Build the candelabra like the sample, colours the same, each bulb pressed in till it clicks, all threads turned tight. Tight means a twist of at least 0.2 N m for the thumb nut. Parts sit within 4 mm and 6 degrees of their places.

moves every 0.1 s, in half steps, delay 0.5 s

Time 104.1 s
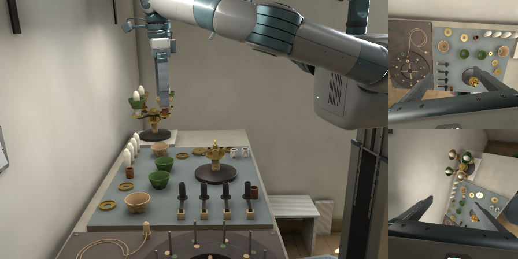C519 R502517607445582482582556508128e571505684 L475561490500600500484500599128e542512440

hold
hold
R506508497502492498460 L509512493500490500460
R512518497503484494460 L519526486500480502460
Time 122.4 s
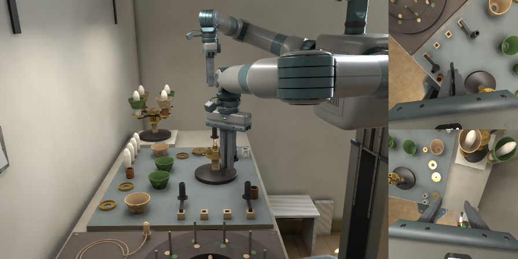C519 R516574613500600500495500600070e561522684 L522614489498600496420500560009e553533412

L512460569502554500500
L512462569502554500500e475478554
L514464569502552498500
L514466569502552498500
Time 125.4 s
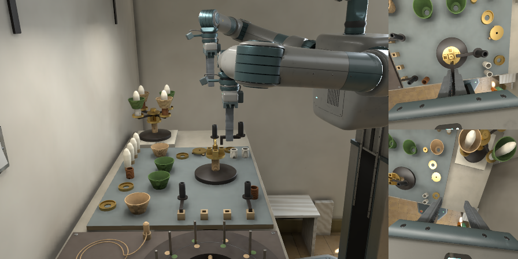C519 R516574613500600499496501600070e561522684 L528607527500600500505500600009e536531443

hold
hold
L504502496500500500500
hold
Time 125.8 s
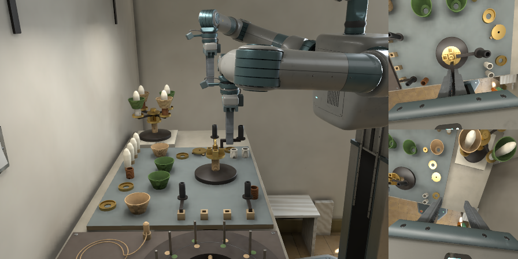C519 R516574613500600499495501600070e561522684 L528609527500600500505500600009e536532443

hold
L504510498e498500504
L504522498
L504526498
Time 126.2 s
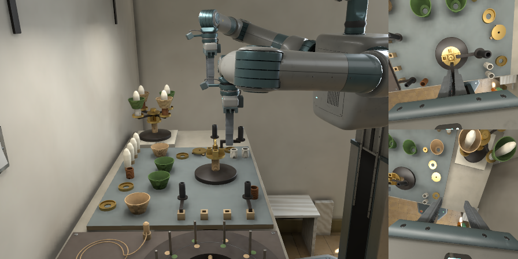C519 R516574613500600499496501600070e561522684 L528610527499600500505500600009e536533442

L504524498500500500517
hold
hold
hold
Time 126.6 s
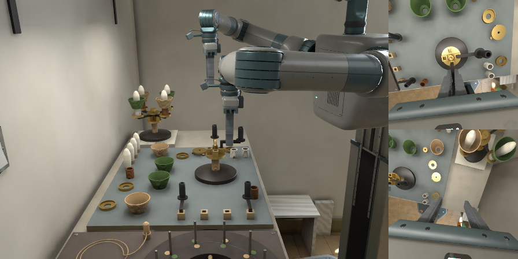C519 R516574613500600499496501600070e561522684 L528611527499600500505500600009e536533442

L502496498
L502476498
L503454494500496500500
L504440480500486500500
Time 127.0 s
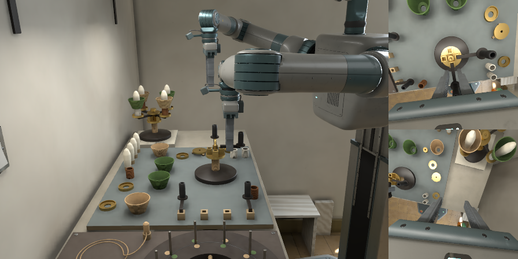C519 R516574613500600499495501600070e561522684 L528615527499600500505500600026e536535443

L507440463500474500514
L509452447500464500500
L510466437500456502500
L512482433500452502500
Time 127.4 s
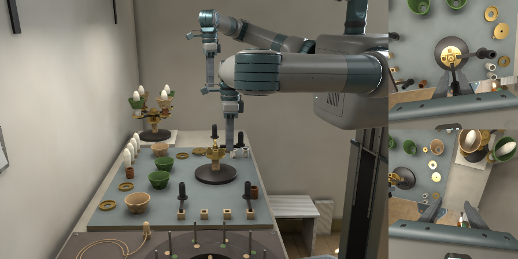C519 R516574613500600499495501600070e561522684 L528614527499600500505500600026e536535442

L512490431500450502500
L510496431498450500500
L510500431498450500500e531494443
L512504431498450500500e533494443
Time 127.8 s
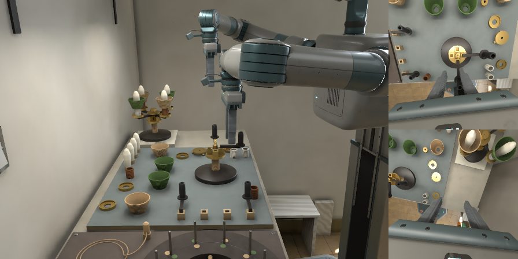C519 R516574613500600499496501600070e561522684 L528605521499600500491500600040e538529438

L512506431498450502500
L512506429498448502500
L512506429498448502500
L512506429500448500500
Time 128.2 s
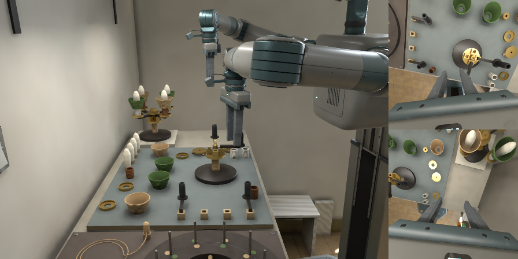C519 R516574613500600499495501600070e561522684 L530604511498600500465500594040e543527428

L512506429500450500500
L512506429498450500500
L512506429498450500500
L512508431498450500500e542502452
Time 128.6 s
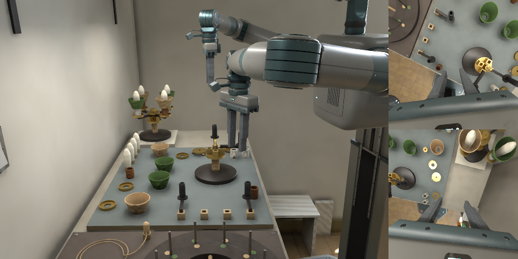C519 R516574613500600499495501600070e561522684 L531605498497600498438500578040e550527417

L512512431498450502500
L512516431498450502500
L512524431498450500500
L512538429498450500500
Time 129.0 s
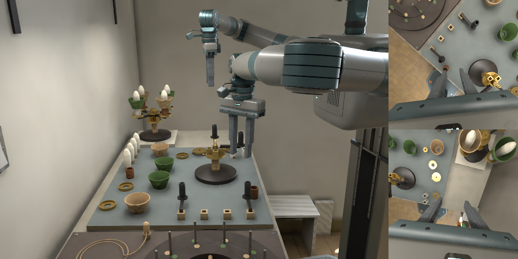C519 R516574613500600499495501600070e561522684 L533606489498600497421500561040e555528410

L512554431498450500500
L511576439498456500500
L510590451498466500500e520552478
L507584467498478500500e511544485
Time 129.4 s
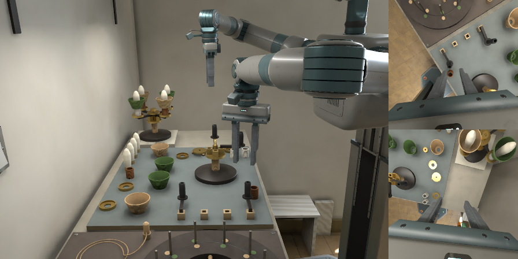C519 R516574613500600499495501600070e561522684 L534608478498600496407500537040e562528402

L506568481
L503540494500494502500
hold
L502506500
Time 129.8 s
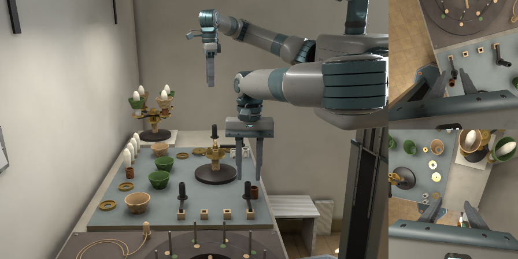C519 R516574613500600499496501600070e561522684 L535617468500600495401500512040e569534395

hold
L502500500500500500500
hold
L502502500
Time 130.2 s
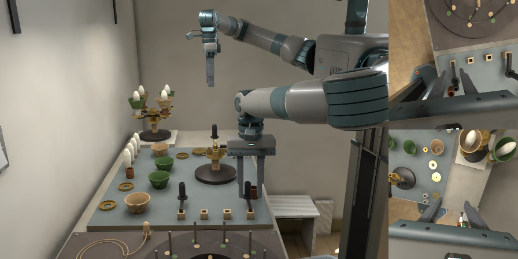C519 R516574613500600499495501600070e561522684 L536627465500600494400500505040e570540394

L502512500500498500500
L502524500
L502536500
L500540500
L502536500
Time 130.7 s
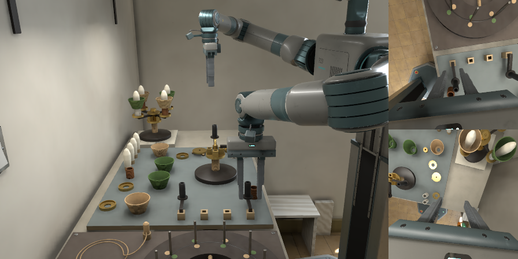C519 R516574613500600499495501600070e561522684 L536628465500600494400500504040e570540393

L502526500
L502516500
hold
hold
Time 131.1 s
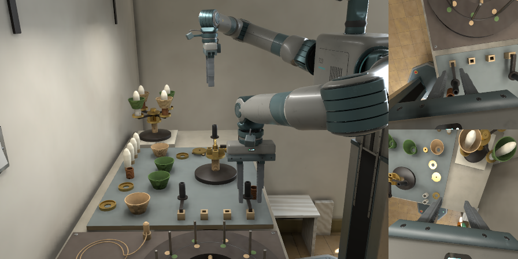C519 R516574613500600499496501600070e561522684 L536632465500600494400500504040e569542394

L502500500500500500460
hold
hold
hold
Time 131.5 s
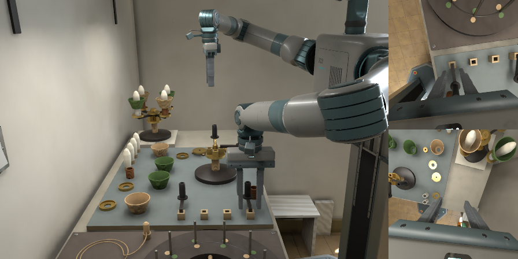C519 R516574613500600499495501600070e561522684 L536636465500600494400500504040e569545394

L504494500
L504480500
L502462500
L502448502500498500500
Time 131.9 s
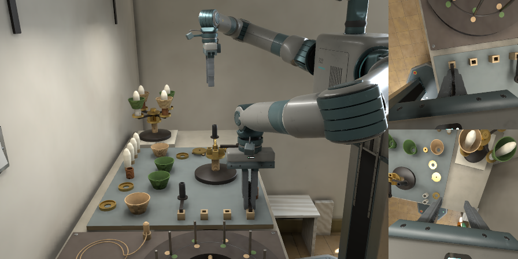C519 R516574613500600499495501600070e561522684 L536637465500600494400500504009e569546394

L499442506500494500500
L490442523500482500500e480464520
L480442542502468502500
L471446559502458500500
L468448569502452500500
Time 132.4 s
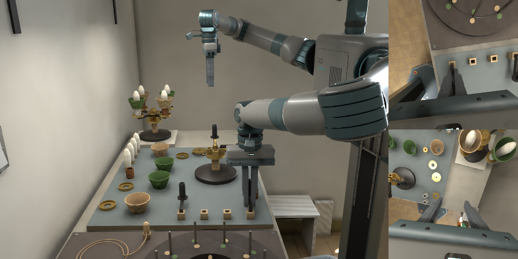C519 R516574613500600500495500600070e561522684 L536633465500600494400500504009e569545394

L466450573502450500500
L466452573502448502500
L464454573502448502500
L464454573502446502500e450470565
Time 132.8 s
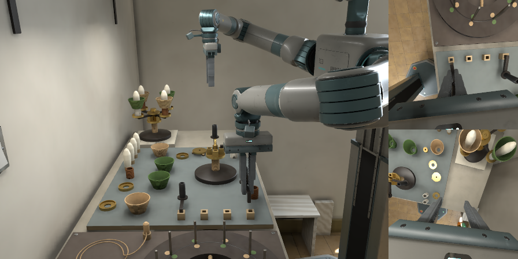C519 R516574613500600500496500600070e561523684 L533624470501600495401500490009e565538398

L464454573502446502500
L464452573502446502500
L466454573502448502500
L466454573502448502500
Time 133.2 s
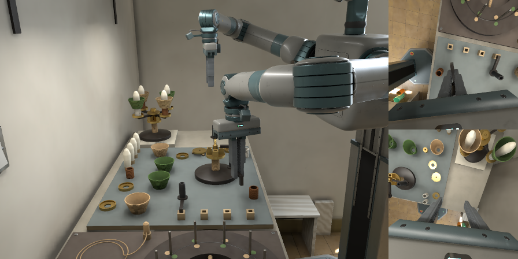C519 R516574613500600500495500600070e561523684 L528617480502600495406500466009e559535404

L464454573502448502500
L464454573502448502500
L464454573502448504500
L464454573502448504500
